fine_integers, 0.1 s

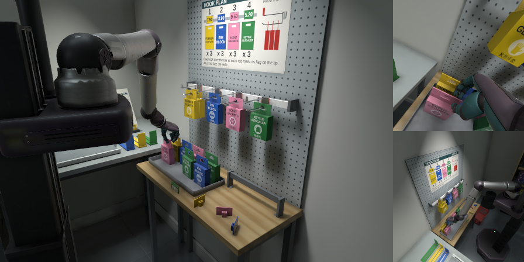R 403 569 139, 5 23 -97, 97 23 10, 15, tips 14 32 124, 24 62 125, 6 62 125, -10 40 66, -21 39 59. Base. Camera 84 -667 606, 34 89 -31, 93 -35 0
40284,56935,13927,-18669,-23764,-3197,1518,1444,3181,12421,2384,6207,12523,640,6191,12532,-961,3991,6603,-2118,3874,5935,0,0,0

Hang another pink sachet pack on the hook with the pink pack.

40310,56903,13627,-18671,-23757,-3216,1506,1452,3154,12425,2382,6165,12526,638,6201,12530,-965,3983,6606,-2093,3878,5940,-8,12,-1
